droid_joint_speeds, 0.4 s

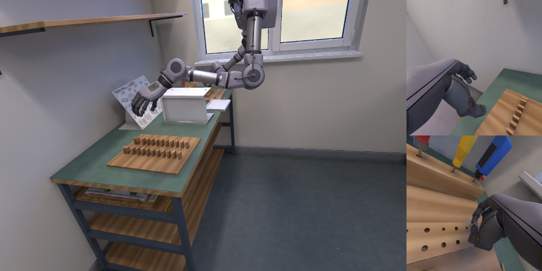R joints -24 35 72 -18 -28 84, 294 -618 864, 7 -9 -99, 66 -75 11, 0, tips 15 37 108, 21 54 109, 5 44 68, -12 41 61, -27 39 55. L joints 0 24 105 -3 -55 60, 541 432 1095, 42 -13 -90, -71 -66 -24, 65, tips 15 -6 124, 24 -87 125, 5 -87 125, -14 -86 122, -36 -87 109. Torso joints 656. Base. Camera 231 1323 1417, 7 -88 -47, -99 -2 -11

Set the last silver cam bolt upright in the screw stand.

[-0.04, 0.15, 0.19, 0.76, -0.08, -0.67, 1.00, 0.000, 0.000, 0.000, 0.000, 0.000, 0.000, 0.000, 0.000, 0.000, 0.000, 0.000, 0.000, 0.000, 0.000, 0.000, 0.00, 0.00, 0.00, 0.00, 0.00, 0.00, 0.32, 0.000, 0.000, 0.000, 0.000, 0.000, 0.000, 0.000, 0.000, 0.000, 0.000, 0.000, 0.000, 0.000, 0.000, 0.000, 0.000, 0.000, 0.000, 0.000]
